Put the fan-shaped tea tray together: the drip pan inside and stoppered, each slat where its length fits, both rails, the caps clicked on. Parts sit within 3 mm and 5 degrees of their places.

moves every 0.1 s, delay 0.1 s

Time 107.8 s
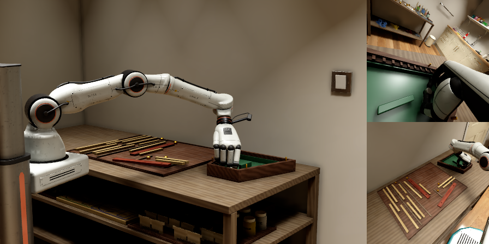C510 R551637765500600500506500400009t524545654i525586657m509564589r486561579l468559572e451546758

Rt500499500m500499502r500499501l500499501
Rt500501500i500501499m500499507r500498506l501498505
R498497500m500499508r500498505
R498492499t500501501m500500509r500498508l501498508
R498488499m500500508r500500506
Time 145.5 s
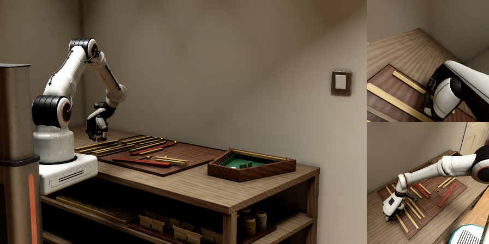C510 R394633892500600500427500568005t524548654i526586656m508562605r486557594l470556584e400515788

R499509500
R500505499
hold
hold
R501499499
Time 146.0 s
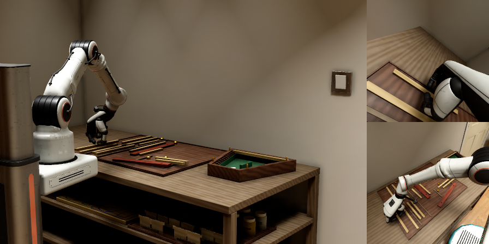C510 R393637893500600500427500568005t524548654i526586656m508562605r486557594l470556584e400517789

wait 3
R500499499t500504500i500496500
R500500499
Rt500504500i500496500
Rt500503500i500495500
Rt500503500
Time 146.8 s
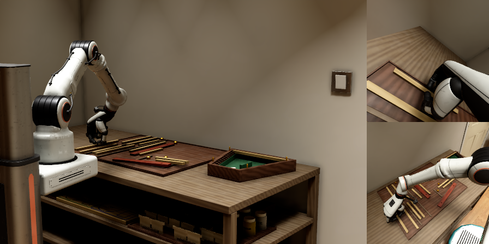C510 R393637893500600500427500568000t524552654i526583656m508562605r486557594l470556584e400518790

Rt500498500i500499500
Rt500501498i500498498m500500499r500500499
Rt501503498i501496497m500500496r500500496l501500496
Rt501505498i501495498m500500495l501501496
Rm500500495r500500496l501501496
Rm500500495r500500496l501501496
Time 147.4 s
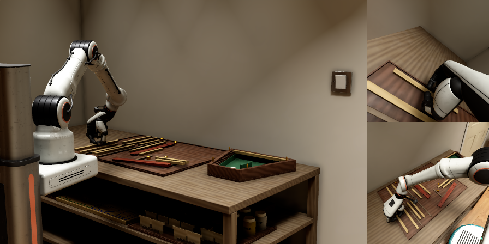C510 R393637893500600500427500568000t525552654i526581656m509562601r486557590l470556581e400518790

Rm500500496r500500496
Rm500500496r500501496l500501497
R500495499m500500496r500501496l500501497
R501490498m500500496r499501496l500501497
R505481496501501500500m500500496r499501496l500501497
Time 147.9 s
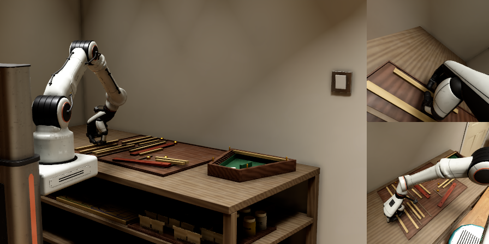C510 R393636893500600500427500568000t525552654i526581657m509562594r486558584l470558576e400517789

R512475493500503500500
R523471488500506500500m500502498r500502498l500501498
R534471483500508501500
R541471479501509501500
R544475477501510501500m500501499r499502499
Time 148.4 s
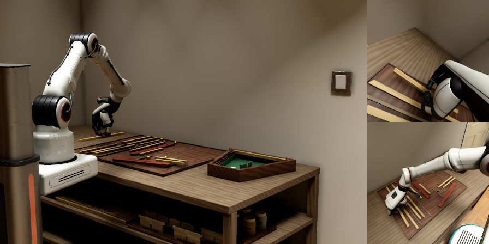C510 R403624888500600501432499574000t525552654i526581657m509563590r486560580l469559572e402508781

R546482476500511501500
R548488475500511501500
R548494475500511501500
R548498475500511500500
R547500476500511500500
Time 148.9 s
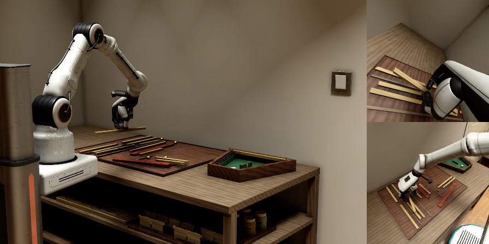C510 R428615876498600504449496586000t525552654i526581657m509564589r485561579l469559572e409500769

R548499475501511500500
R547499475501511500500
R548500475501511500500
R547500476500511500500
R547500476500511499500
